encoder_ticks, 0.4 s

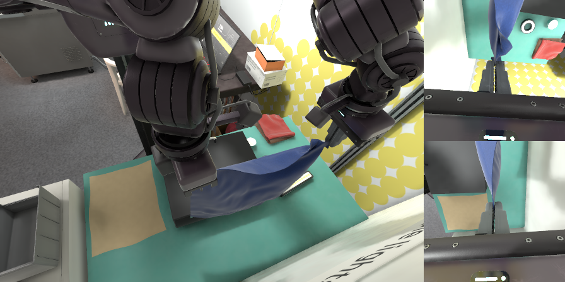R joints 114 1 -110 53 -83 33 56, 595 -6 507, 1 10 -99, 100 -8 1, 2. L joints 123 12 -147 56 -77 41 26, 635 297 506, 2 24 -97, -100 9 0, 2. Torso joints 939. Base. Camera 743 -65 848, -50 30 -82, 44 90 6
3341,2056,798,2654,1098,2425,2689,2,3448,2185,379,2687,1174,2509,2349,2,939,0,0,2048

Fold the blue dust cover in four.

3341,2056,797,2654,1099,2426,2689,0,3441,2180,381,2684,1166,2494,2348,0,940,0,0,2048
